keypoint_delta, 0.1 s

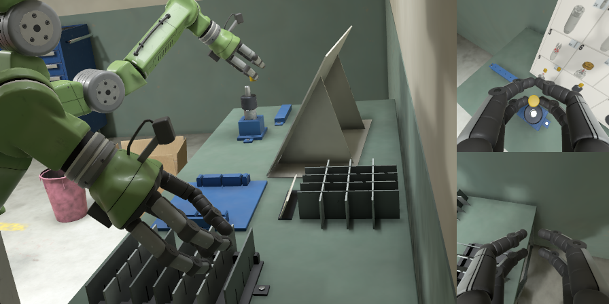R -57 302 572, 71 71 -2, -2 0 -100, 17, tips 18 -16 146, 18 17 146, -18 17 146, -18 -17 146. L 39 287 1514, 66 71 23, 32 0 -95, 0, tips 18 9 145, 18 -4 144, -18 -13 146, -18 17 146. Base. Camera 469, -4 32 95, 99 12 0

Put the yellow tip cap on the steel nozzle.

R499500500501499505501499496t500500500i500500500m500500500r500500500 L502502498500498503500498503t500501501i500499500m500503499r500497499 B500500500
